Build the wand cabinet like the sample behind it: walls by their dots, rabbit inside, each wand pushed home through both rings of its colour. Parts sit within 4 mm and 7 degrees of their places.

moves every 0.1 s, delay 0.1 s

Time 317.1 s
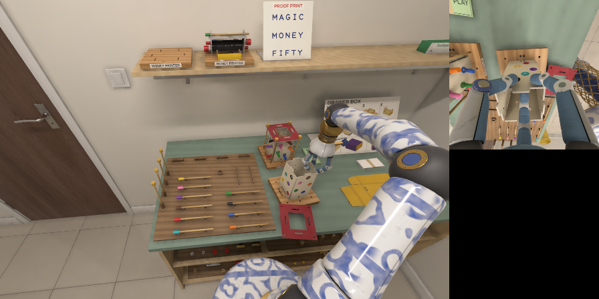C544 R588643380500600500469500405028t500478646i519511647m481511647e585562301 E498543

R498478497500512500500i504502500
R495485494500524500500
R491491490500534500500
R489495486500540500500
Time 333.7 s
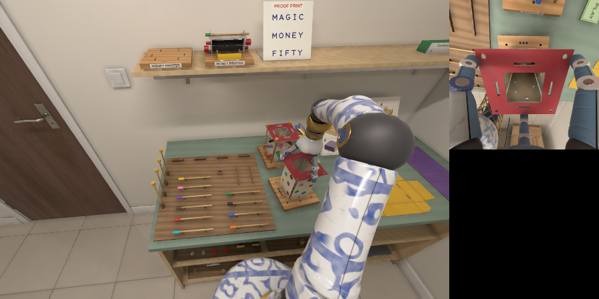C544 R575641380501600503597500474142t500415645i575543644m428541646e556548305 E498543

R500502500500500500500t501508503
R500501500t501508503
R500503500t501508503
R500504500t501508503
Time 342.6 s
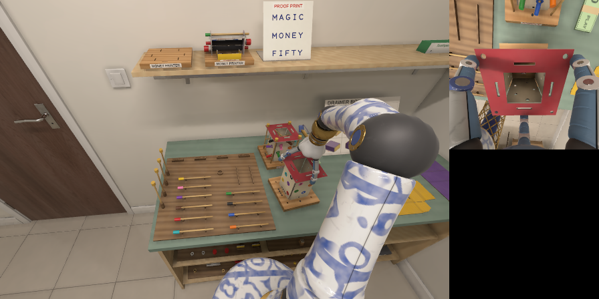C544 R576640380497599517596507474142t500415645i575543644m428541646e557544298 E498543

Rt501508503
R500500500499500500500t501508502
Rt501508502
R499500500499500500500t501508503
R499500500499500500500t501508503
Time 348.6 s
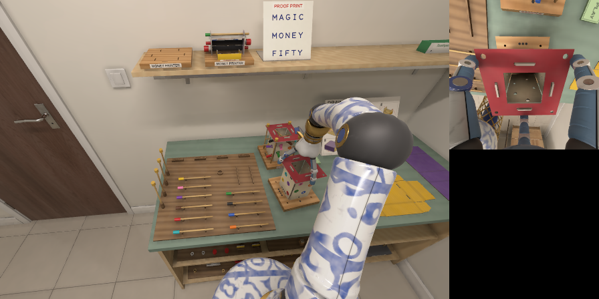C544 R575644380501600506597500474142t500415645i575543644m428542646e556548305 E498543

Rt501508503
Rt501508503
R500500500t501508503m504496502
Rt501508503
Rt501504501i496496502m502498501
Rt500501500i501500500m500501500
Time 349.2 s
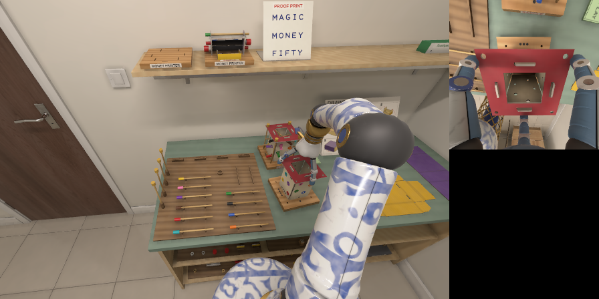C544 R575644380500600505597501474142t500415645i575543644m428541646e556548305 E498543

Rt500499499i501500499m499501500
Rt500498499i501501499m499501500
Rt500498499i501501499m498501499
Rt500497499i502501499m498501499
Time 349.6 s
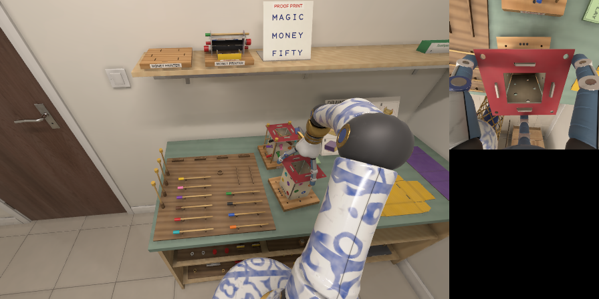C544 R575644380500600505597501474142t500413644i577544643m427543645e556548305 E498543

Rt500493496i506504495m492504494
Rt500494496i505503496m492504494
Ri503502498
Ri500500499m497501498
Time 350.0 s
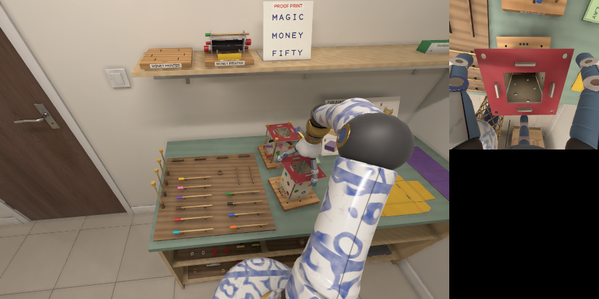C544 R575644380501600505597501474142t500406640i582547639m419547640e556548305 E498543

hold
hold
R499494500500498500500t500508505i494497505m505497504
R497484499500494500500t500513507i491495506m510495507
R488480496500484499500t500512507i491495507m511494507
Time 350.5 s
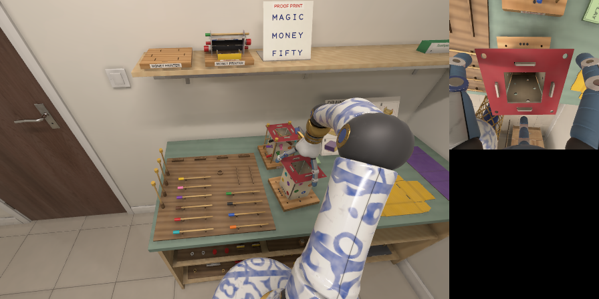C544 R575642380500600505597501476142t500410642i579546641m420546641e556547304 E498543

R474484491500472499500t500509503i490494504m511494504
R463489487500464499500t500506501i490494502m511494502
R458493485500461499500t500505500i490494501m510495501
R456495485500461499500i490494500m510494500
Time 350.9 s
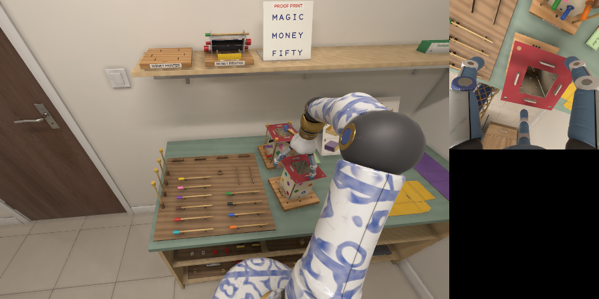C544 R563636376500600506598499519137t500422647i566538647m435538647e551541297 E498543

R456497485500461499500t500504500i490494500m510494500
R457499485500460500500t500509500i491495500m509494500
R457501485500461500500t500510500i490495500m510494500e495495490
R456502485500462499500t500510500i490495500m510494500
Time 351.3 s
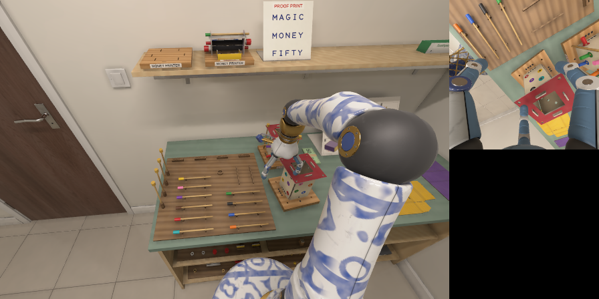C543 R544635369499600506570496571113t500430647i554531647m446531647e547538291 E498543

R455503485500463499500t500508500i490494500m510495500
R453504485500464499500t500508500i490494500m510494500
R453505485500467499500t500508500i490494500m510494500
R457505486500472500500t500509500i490494500m510494500
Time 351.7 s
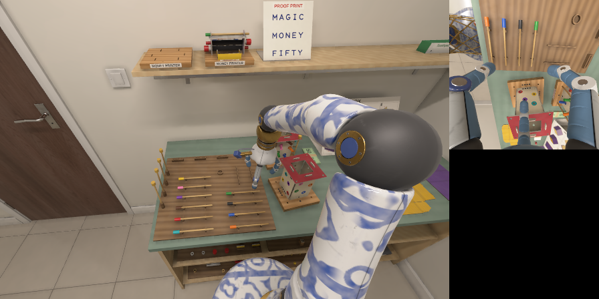C544 R524636362498600506523495597088t500441647i542524647m458524647e543536289 E498543

R468504489500481500500t500510500i490494500m511494500
R480502493500489501500t500510500i489494500m511494500
R492501497t500510500i495497500m505497500
Rt500512500i495497500m505497500
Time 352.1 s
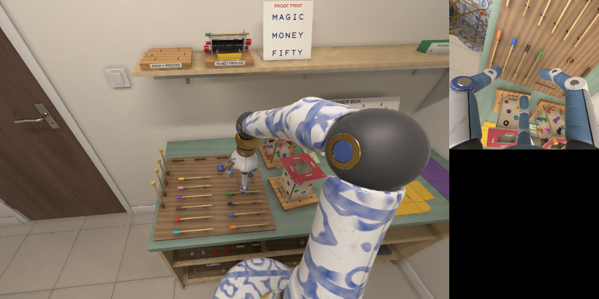C544 R512638358497600506498494600061t500453647i530518647m471517647e541536289 E498543

Rt500512500i497498500
Rt500506499i498499499m502499499
R500499500t500504499i493496498m506497498
Rt500503500i499499500m500500499 B503503500
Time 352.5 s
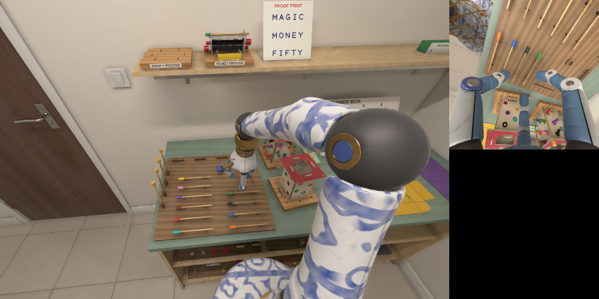C544 R512638358496600506498494600048t500465647i527515646m474515646e541536289 E498543

Rt500502500i499499500m502499500 B512510500
Rt500505499i495497499m504497499 B522518500
R498501502500500499500t500502500i502501500m498501501 B531525500
B534529500
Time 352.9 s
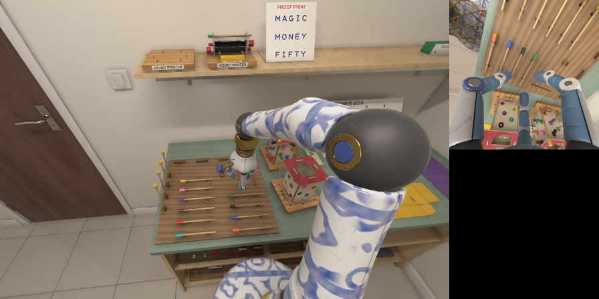C543 R512638358496600506498494600039t500469646i523513646m478513646e539536290 E498543

Rt500500501 B533528500
B527522501
B518515501
B507506500
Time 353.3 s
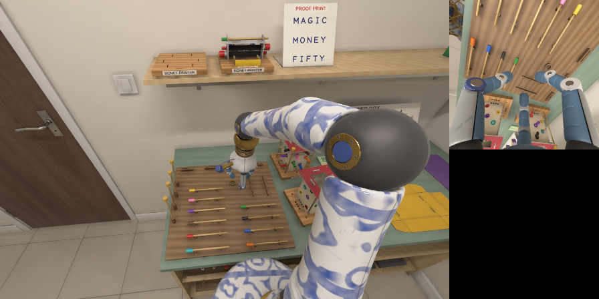C544 R512638358497600506498494600044t500470647i526515646m474515647e540536289 E498543

hold
hold
hold
hold
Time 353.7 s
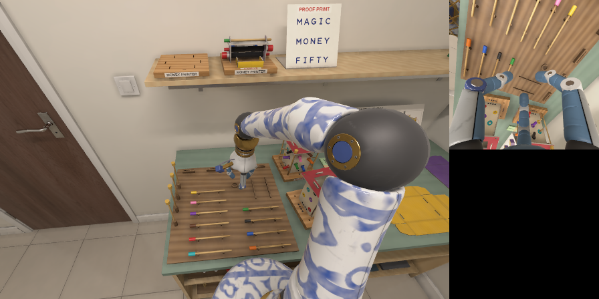C543 R512638358497600506498494600045t500470647i526515646m474515647e541536289 E498543

hold
R498500499500499500500
R488499496500494500500
R477499492500488500500
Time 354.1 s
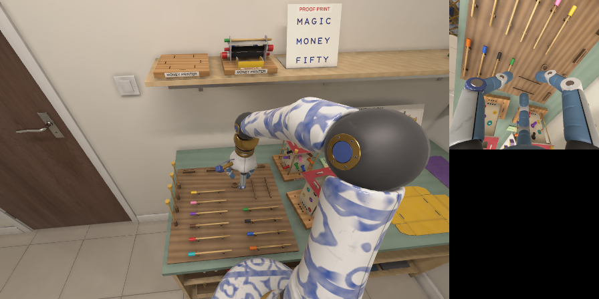C544 R511638358497600506496494600045t500470647i526515646m474515647e540536288 E498543

R465498488501480499500
R457498486501472499500
R455498485501467499500
R456498485501465499500
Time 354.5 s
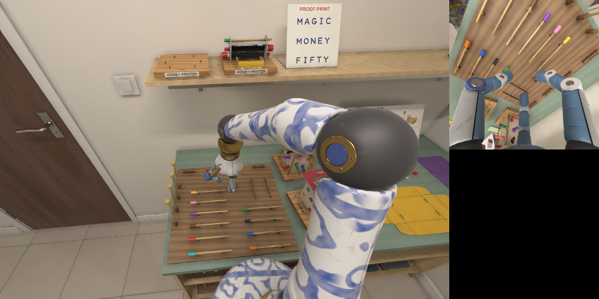C543 R495637353496600506463493593045t500470647i526515646m474515647e537536290 E498543

R457498485502463499500
R458498485502462499500
R458499485501462499500
R458499486501463499500e494509519
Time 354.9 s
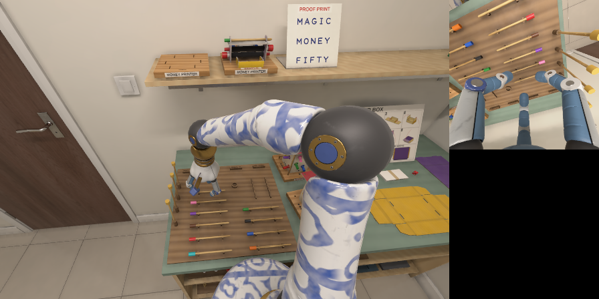C543 R477637346496600506420493559045t500470647i526515646m474515647e533538294 E498543

R458498486502462499500
R459497486502462499500
R460496486502464499500
R463496487502465499500
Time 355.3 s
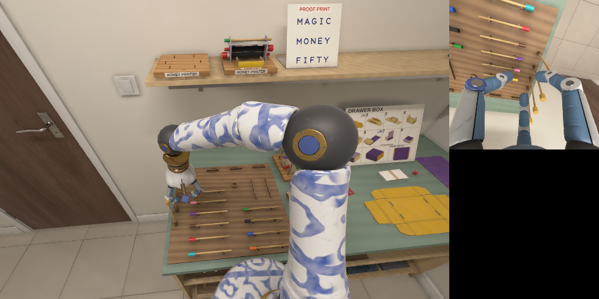C543 R459636340495600506400494507045t500470647i526515646m474515647e528543302 E498543

R474500491502472500500
R486504495501481500500
R495504498501491500500
R499501500
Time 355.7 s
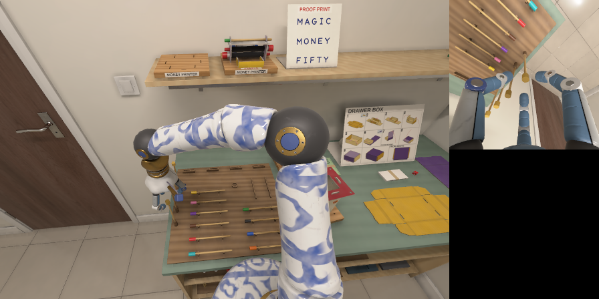C544 R449636336494600506405496470045t500470647i526515646m474515647e525546306 E498543

hold
hold
R500510501t500504500i498499501m503499500
R499518501t500506500i496498501m505498500
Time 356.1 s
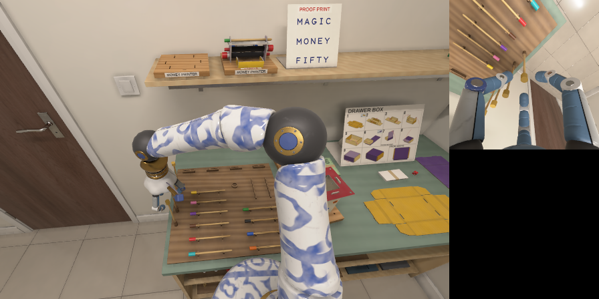C544 R449637336493600507405496470045t500470647i526515646m474515647e524547307 E498543

R500513501t500506500i496498500m505497500
R500504500t500506500i495497500m504497500
Rt500506500i495497500m504497500
Rt500506500i495497500m505497500
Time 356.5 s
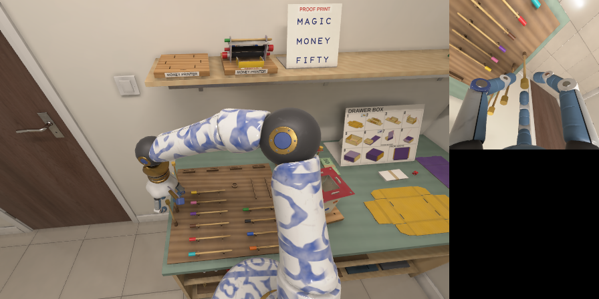C543 R448641336493600506405496470032t500478647i522512647m479512647e523548308 E498543

Rt500506500i495497500m505497500
Rt500506500i495497500m505497500
Rt500506500i495497500m505497500
Rt500506500i495497500m505497500
